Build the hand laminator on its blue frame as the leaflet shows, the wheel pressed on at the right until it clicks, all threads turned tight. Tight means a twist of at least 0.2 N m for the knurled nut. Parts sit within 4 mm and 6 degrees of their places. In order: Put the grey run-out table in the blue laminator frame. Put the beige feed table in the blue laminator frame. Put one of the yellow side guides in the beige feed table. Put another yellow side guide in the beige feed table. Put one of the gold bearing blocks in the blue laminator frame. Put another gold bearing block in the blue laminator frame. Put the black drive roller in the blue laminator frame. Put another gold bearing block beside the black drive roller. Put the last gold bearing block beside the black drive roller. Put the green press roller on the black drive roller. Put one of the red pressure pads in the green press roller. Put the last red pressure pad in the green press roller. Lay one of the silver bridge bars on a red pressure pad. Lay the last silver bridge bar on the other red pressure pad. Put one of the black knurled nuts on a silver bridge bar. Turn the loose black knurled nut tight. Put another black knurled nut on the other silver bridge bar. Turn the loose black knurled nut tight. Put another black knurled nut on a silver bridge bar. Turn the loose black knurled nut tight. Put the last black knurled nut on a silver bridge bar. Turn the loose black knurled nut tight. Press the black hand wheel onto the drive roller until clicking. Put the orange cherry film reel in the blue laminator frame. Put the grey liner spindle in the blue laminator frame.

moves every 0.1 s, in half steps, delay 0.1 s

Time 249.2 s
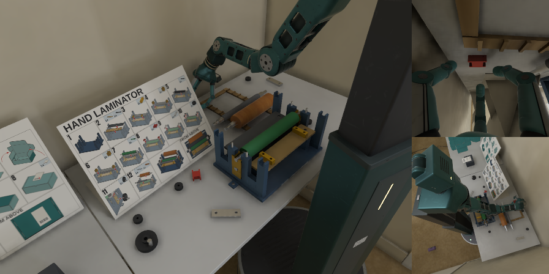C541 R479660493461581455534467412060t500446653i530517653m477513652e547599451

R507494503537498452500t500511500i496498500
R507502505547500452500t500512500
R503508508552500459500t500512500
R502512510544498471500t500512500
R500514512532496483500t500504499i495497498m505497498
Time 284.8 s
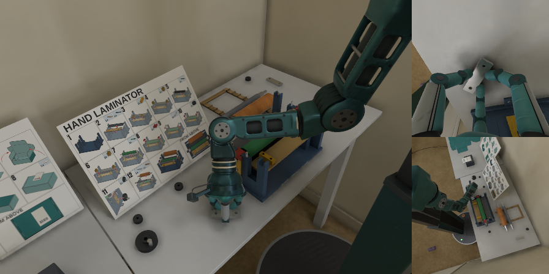C541 R503669370500600501504499600027t500474652i517510650m482510650e568597385

Ri495495498m505495497
Ri495495498m505495497
R502500500i495495498m505494497
R500494500i495494497m505494497
R500486502i496494498m504494498
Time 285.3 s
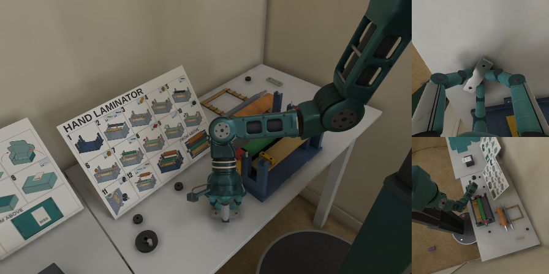C541 R503669370500600501504499600027t500474652i517510651m482510651e568597385

R501474504500502500500i496494498m504494498
R504460512500510500500i496494498m504493498
R506442523498520500500i496493498m504493498
R510418539498532500500i497493497m503493497
R514398552498542498500i497493497m503493497
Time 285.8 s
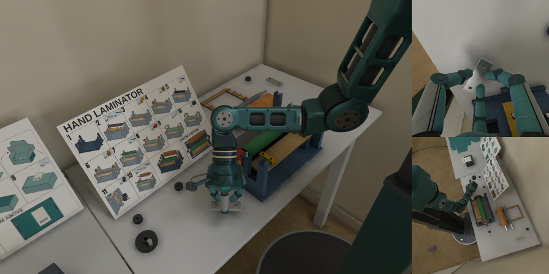C541 R504658373500600500514500599027t500474652i517510651m482510651e573598385

R520394562496548499500i497493497m503493497
R525400567494552501500i498493498m503493498
R534412574492558503500i498493498m502493498
R541430579492562503500t500512495i498493498m502492498
R541472568494552503500i498493498m502492498
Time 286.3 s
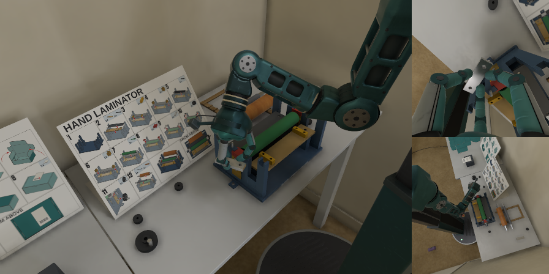C541 R511632391496600495559507581027t500474652i517510651m482510651e582599386

R532506550498538502500i499493498m502492498
R516514526500520500500i499493498m502492498
R504506510i499492498m502492498
Ri498492498m502492498
Ri498492498m502492498
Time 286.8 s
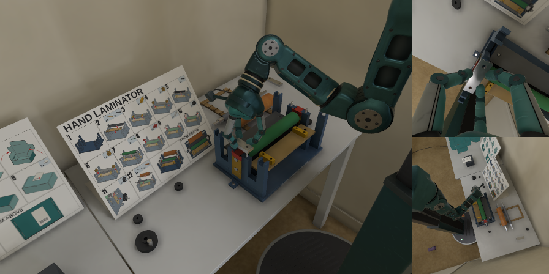C541 R516631400494600493576509565027t500474652i517510651m482510651e587599384

Ri498492498m502492498
Ri498492498m502492498
R502506500500500502500i499492498m502492498
R502520500501502504500i499492498m502492498
R502522500501502504500i499492498m502492498
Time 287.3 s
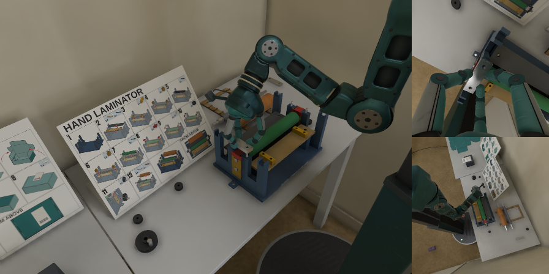C541 R517632400493600494576509565027t500474652i517510651m482510651e588599383

R502512500i499492498m502492498
Ri499492498m502492498
Ri499492498m502492498
Rt500513495i499492498m502492498
Ri499493498m502492498
R500502500i499493498m502492498
R500512500i499493498m502492498
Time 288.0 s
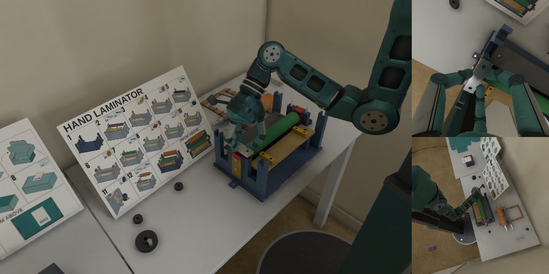C541 R517635400491599494576510564027t500475652i517510651m482510651e589599383

R500520500i499492498m502492498
R500516500i499493499m502492498
Ri499493499m502492498
Ri499493499m502492498
Ri498492498m502492498
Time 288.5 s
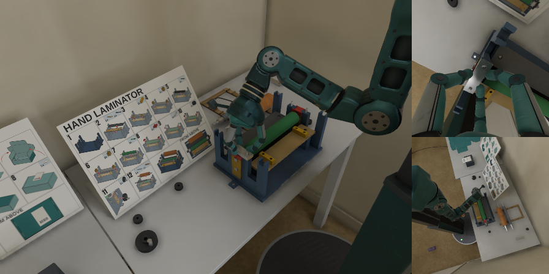C541 R517638400491599494576510564028t500475652i517510651m482510651e590599382

Rt500510497i498495499m502495499
Rt500503499i500498500m500498500
Rt500499500i501500500m499500500
Rt500499500i501501500m499501500
Rt500499500i502501500m498501500
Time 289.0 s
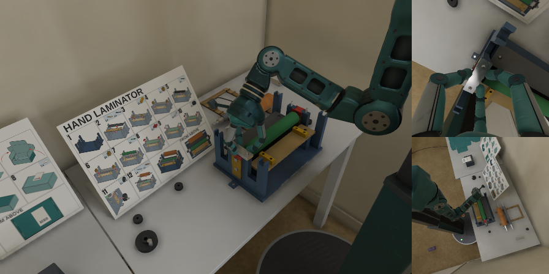C541 R517638400491599494576510564030t500472653i518510651m481511651e590599382

Rt500498499i503502500m497502500
Rt500495499i508505500m493504500
Rt500494500i509505501m492505501
Rt500497500
hold
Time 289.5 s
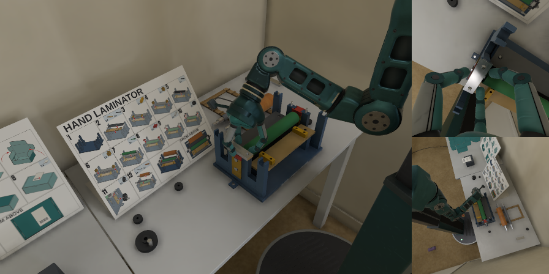C541 R517638400491599494576510564046t500467652i527515652m474515652e590599382

Rm498501501
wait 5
R500496500
R499474506502500502500
R497454519507496503500
R494460550519484503500
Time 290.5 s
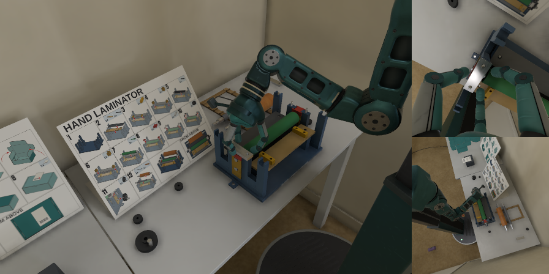C541 R517634401490599496576510565049t500467652i528516652m472516653e589599383

R493476582531474503500
R494490600537468502500
R494498606538462500500
R499508608542456497500
R505518609544452495500
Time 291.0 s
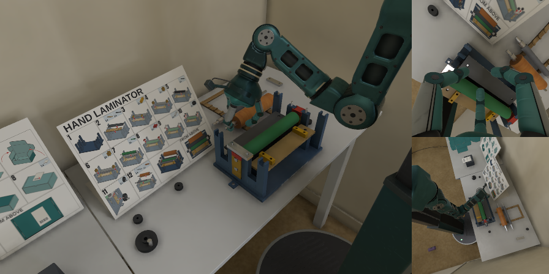C541 R515630425486597522554489583049t500467652i528516652m472516653e580599390

R507530610543450491500
R509536610545446487500
R509534608545444487500
R509532606543442487500
R511528606540442486500
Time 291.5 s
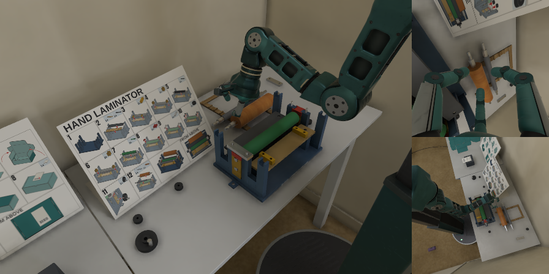C541 R517638456476584549508451587049t500467652i528516652m472516653e576598397

R512524599538444484500
R511518583530452487500
R510512561521464491500
R505504534511480494500
hold
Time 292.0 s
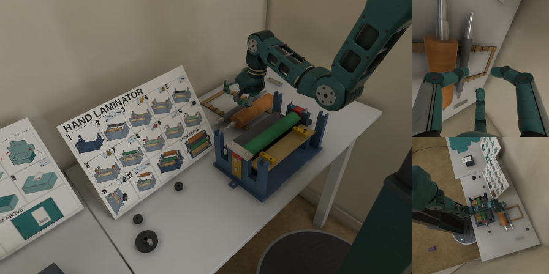C541 R520643478461573556467432566049t500467652i528516652m472516653e574596403

R498500500
hold
B501500500
B509500500
B524500500
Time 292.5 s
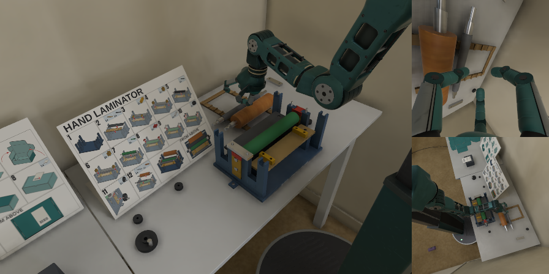C541 R520642478461573556466432565049t500467652i528516652m472516653e573596404

B539500500
B549500501
B553500501
B551500501
B541500500
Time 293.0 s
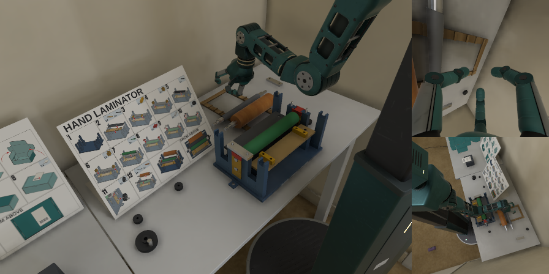C541 R510643500461573556466432565049t500467652i528516652m472516653e563596427

B526500500
hold
hold
hold
hold
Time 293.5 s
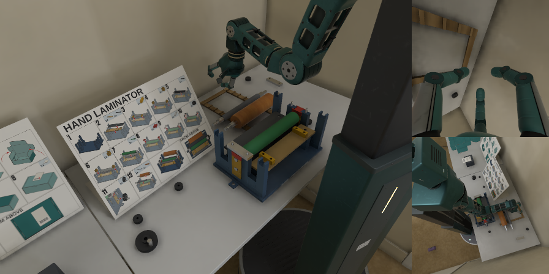C541 R506642507461573556466432565049t500467652i528516652m472516653e560596433

hold
hold
hold
hold
hold
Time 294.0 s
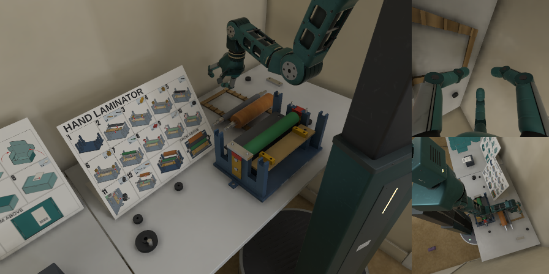C541 R506643508461573556466432565049t500467652i528516652m472516653e560596433

R500506500e500506500
R500522502e500522500
R500538502e500536500
R500544500e500542500
R500540498e500542500
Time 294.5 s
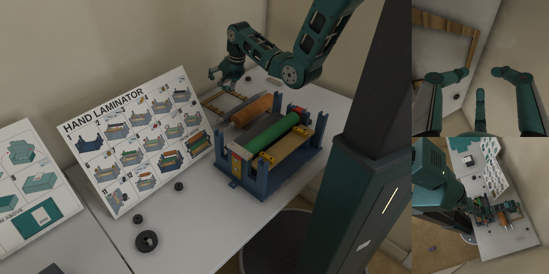C541 R506648508461573556466432565049t500467652i528516652m472516653e560602433

R500530498e500536500
R500514500
hold
hold
hold
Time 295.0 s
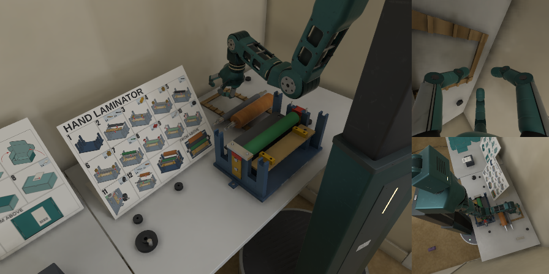C541 R506654508461573556466432565049t500467652i528516652m472516653e560607433

hold
R525502514498480490500
R551506528499460478500
R573508541497444470500
R584510547496436464500
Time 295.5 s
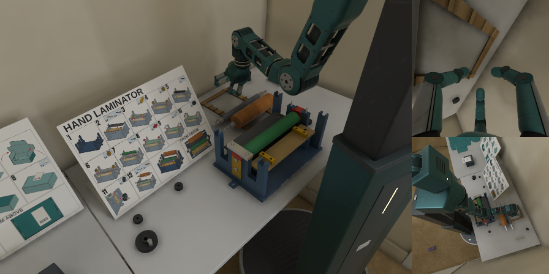C541 R516655512458579545442439554049t500467652i528516652m472516653e561606438

R589508551496432462500
R589508549496430462500
R589508549496428462500
R589508549498430462500
R591508548498430462500
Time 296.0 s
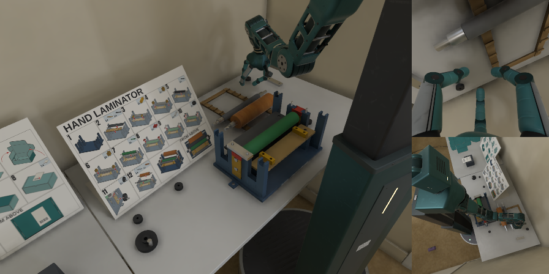C541 R540657525468593516406467503049t500467652i528516652m472516653e562600453

R591510548498430462500
R589510549498428462500
R582512548498432464500
R567520538498444472500
R546526525499460480500
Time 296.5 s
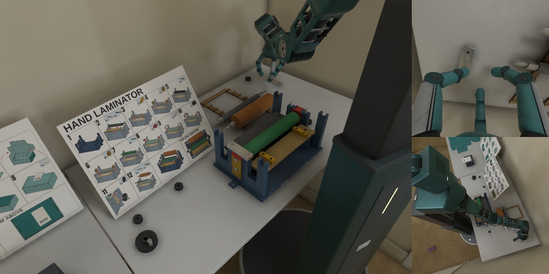C541 R564661536494600499416494447049t500467652i528516652m472516653e564594463

R522520513502480488500
hold
hold
R498500500500500500500
hold
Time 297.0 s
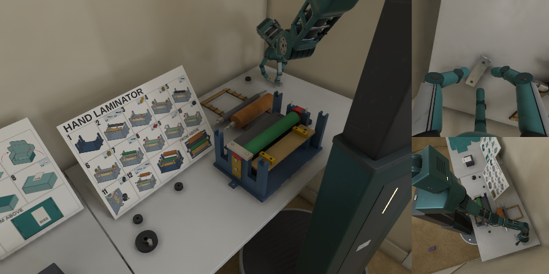C541 R567664538499600499420499439049t500467652i528516652m472516653e565594464

hold
hold
hold
R498512500
R498524502
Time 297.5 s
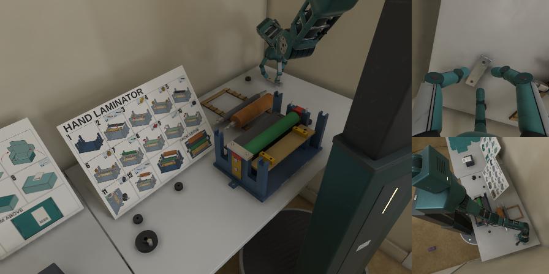C541 R566665538499600499420499439049t500467652i528516652m472516653e564593464

R498528502
R500526502
R500516500
hold
hold
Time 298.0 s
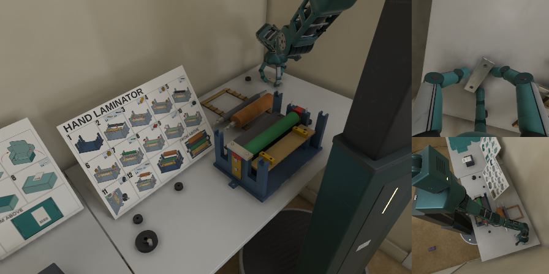C541 R566669538499600500421499439048t500467652i528516652m472516652e564592466

R500506498500500500500t500504500i496498500m504498500
Rt500510500i491495500m509495500
Rt500511500m510494500
Rt500511500i490494500m510494500
Rt500500499i499500499m501499499
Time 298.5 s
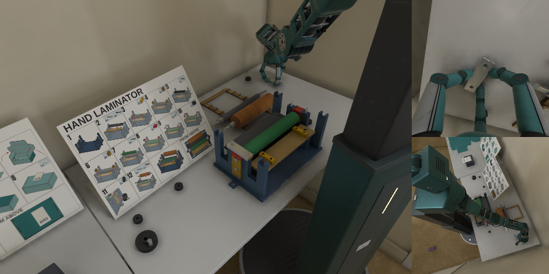C541 R566669539499600500421499439033t500475653i521512653m479512653e564592466

Rt500504498i496497497m504497497
Rt500507496i491495495m509495495
Rt500509496i490494495m510494495
Rt500509497i491494496
Ri494496498m506496497
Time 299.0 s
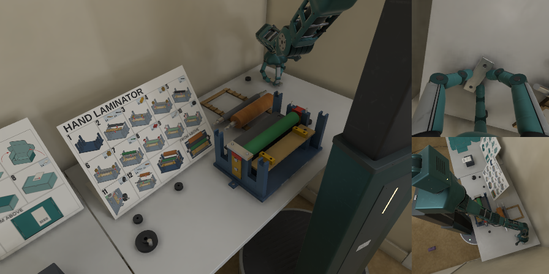C541 R566669538499600500421500439028t500475652i518510650m482510650e564592466

Rt500510497i495496498m506496498
Ri493496497m508495497
hold
R502502498
R502498498
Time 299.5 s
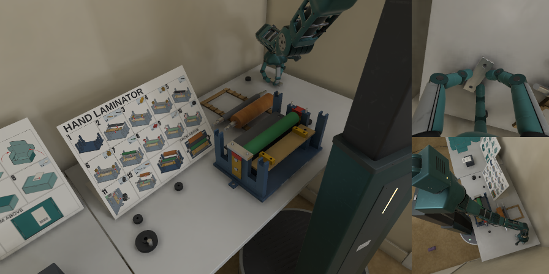C541 R566669538499600500421500439027t500474652i517510650m483510651e564592466

R500492498
R498482498
R489468496m505497497
R474454488498500500500
R454436479496498499500
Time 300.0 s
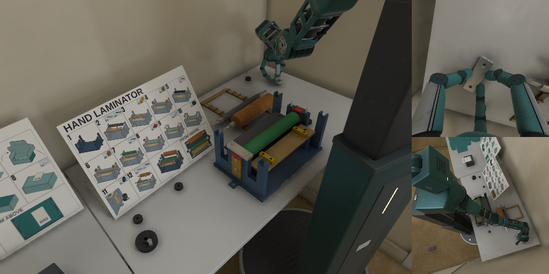C541 R564663537499600499420499439026t500473653i516509650m484509650e563594463

R439418471i496496498m505496498
R436416470498498500500
R447430472498498500500i496496498m504496498
R467454481i496496498m505496497
R485480492i496496498m504496497
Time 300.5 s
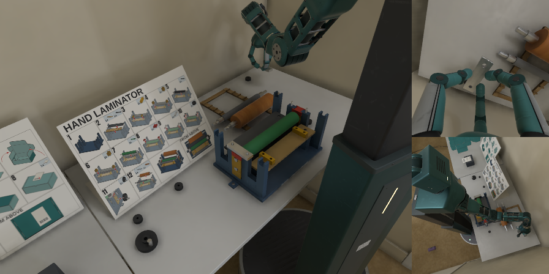C541 R550644530500600498422499438026t500473652i516509650m484509650e558596459

Ri496496498m504496497
Ri496496498m504496498
Ri497495498m504496498
R502498500t500512495i497495498m504495498
Ri497495498m504495498
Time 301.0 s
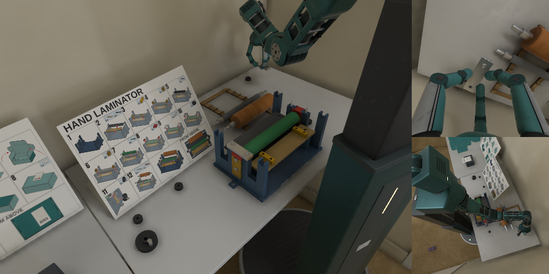C541 R549644530500600498422498438026t500474652i516509650m484509650e558596459

Ri497495498m504495498 B494500500
Ri497495498m504495498 B484500500
Ri497495498m504495497 B473500500
Ri497495498m504495497 B462500500
Ri497495498m504494497 B453500500
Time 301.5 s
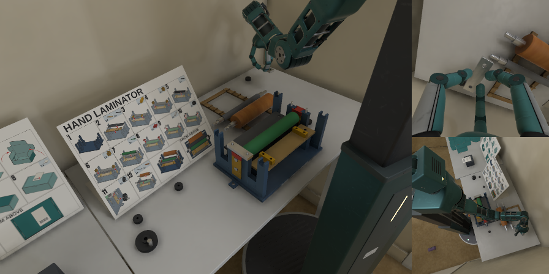C541 R554644521500600497422498438026t500474652i516509650m484509650e562596449

Ri497494498m503495498 B445500499
R500498498i497494498m503495498 B439500499
Ri498494498m503495498 B435500499
Ri498494498m503494498 B434500500
Ri498494498m503494498 B434500500
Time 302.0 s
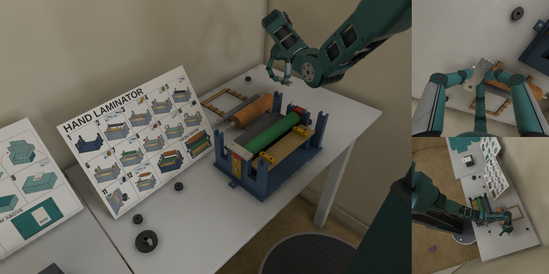C541 R567644491500600498421498438026t500474652i516509650m484509650e576596419

Ri498494498m503494498 B435500500
Ri498494498m503494498 B439500499
Ri498494498m503494498 B445500499
Ri498494498m502494498 B453500500
Ri498494498m502494498 B462500500
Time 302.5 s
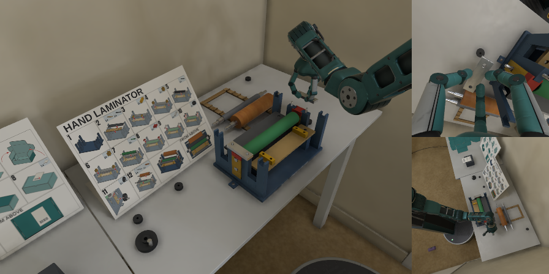C541 R581643462499600498421498438026t500474652i516509650m484509650e589596391

Ri498494498m502494498 B472500500
Ri498494498m502494498 B484500500
Ri498494498m502494498
Ri499494498m502494498
Ri499494498m502494498
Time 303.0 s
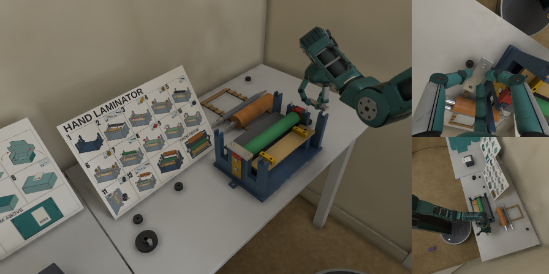C541 R584643455500600498421498438026t500474652i516509650m484509650e592596384

Rt500512495i499494498m502494498
Ri499494499m502494498
Ri499494499m502494498
Ri499494499m502494498
Ri499494498m501494498
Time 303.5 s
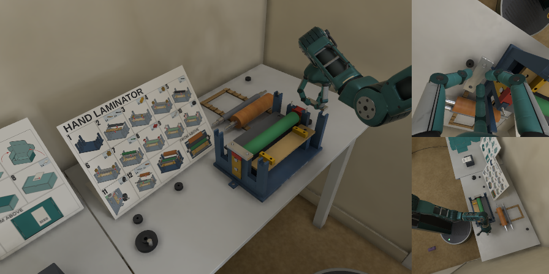C541 R584643455500600498421498438026t500474652i517510650m484509650e592596384

Ri499494498m501494498
Ri499494499m501494499
R495492495i499494499m501494499
R477472485500498500500i499494499m501494499
R458452476502494502500i499494498m501494498
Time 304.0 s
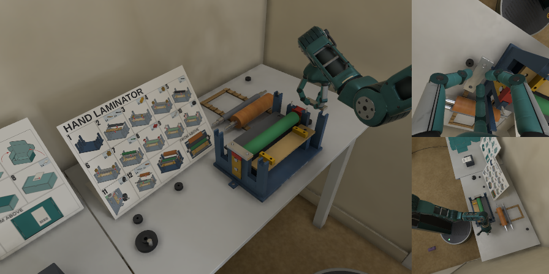C541 R582641454500600498422498438026t500474652i517510650m483510650e591596383

R439440463504492501500i499494498m501494498
R434446454502494502500i499494499m501494499
R441472457502496500500i499494499m501494499
R458494466502498500500i499494499m501494499
R479502483t500512495i499494499m501493498
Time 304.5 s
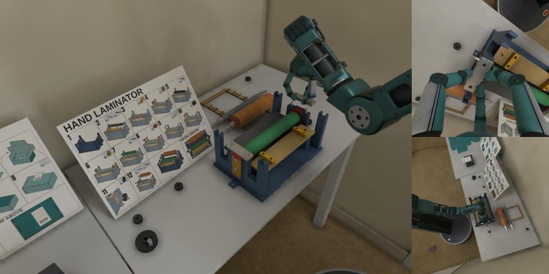C541 R567631444499600501425500434026t500474652i517510650m483510650e585597378

R495500497i499494499m501493498
Ri499494499m501493499
Ri499494499m501494499
Ri499494498m501494498
Ri499494498m501493498
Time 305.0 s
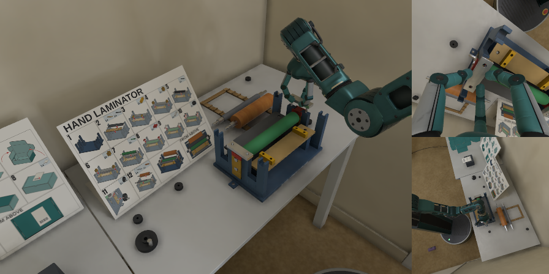C541 R566631443499600501425500434026t500474652i517510651m483510651e585597378

R498506500501500496500i499494498m501493498
R498512498501500492500i499494499m501494499
R498516498501500494500i499494499m501494499
R498516500i499494499m501494499
R500510500i499494498m501493498
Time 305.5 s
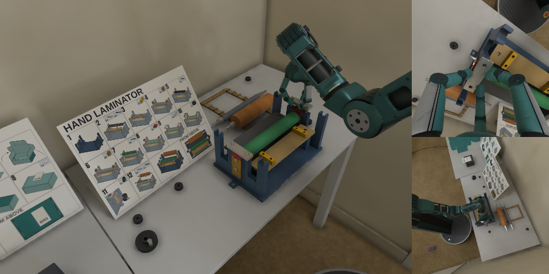C541 R566634443503600502425503434026t500474652i517510650m483510651e584597377

Rt500510496i493496496m507496496
hold
hold
R500512500i495497498m505497498
R500522498
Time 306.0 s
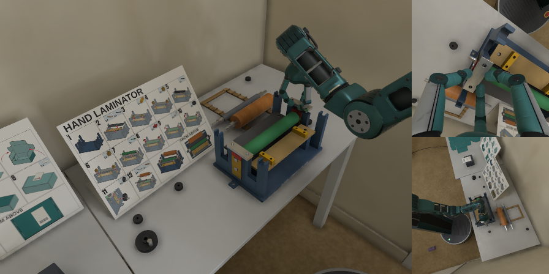C541 R566636443503600502425503434025t500473652i516509649m484509650e584598377

R500518498
Rm506497497
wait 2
Rt500510497i496498498m504497498
Rt500504498i502501500m498501500
Rt500498500i509505502m491505502
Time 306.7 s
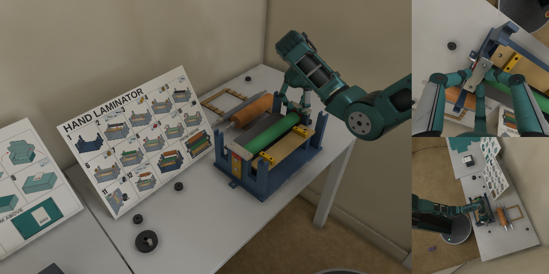C541 R566638443503600502425503434026t500473652i516509650m484509650e584598376

Rt500496500i511506503m489506503
Rt500495501i511506503m489506503
Rt500496500m494504501
Rt500499500i502501500m498501500
hold
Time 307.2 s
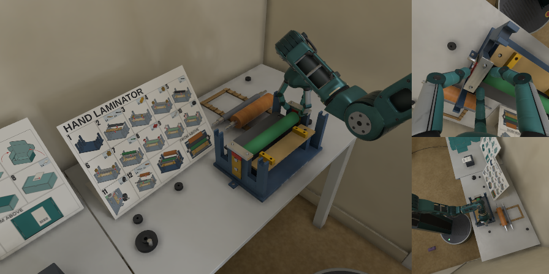C541 R566638443503600502425503434047t500468653i528516653m472516653e584598376

R503486504500498500500
R504462510498494500500
R513454532496478503500
R526468563493456507500
R534486574491446507500
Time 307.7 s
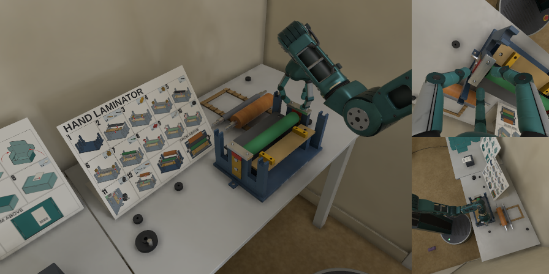C541 R568631448501600500433501426046t500469652i527516652m472516653e586595382

R532496564491452507500
R521500543495468507500
R509500519499486504500
hold
hold
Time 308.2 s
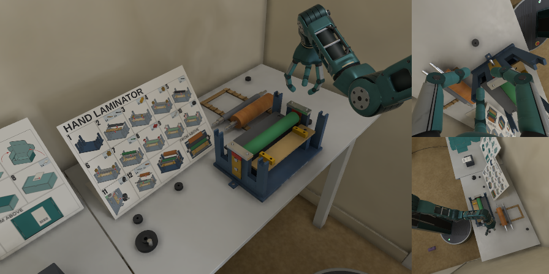C541 R573630460497600494459493409046t500469652i527516652m472516653e589592388

hold
B503500500
B510500500
B521500500
B533500500
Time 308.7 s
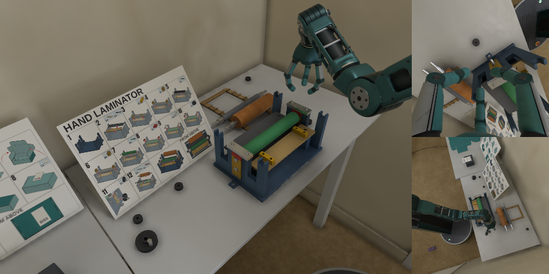C541 R573629461497600495458494409046t500469652i527516652m472516653e588592392

B543500500
B551500500
B558500500
B563500500
B566500500
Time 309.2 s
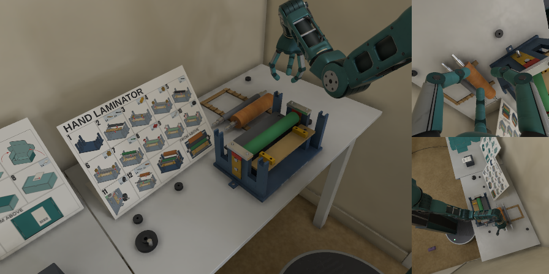C541 R562630486497600494458494409046t500469652i527516652m472516653e576592418

B567500500
B566500499
B563500499
B558500500
B551500500
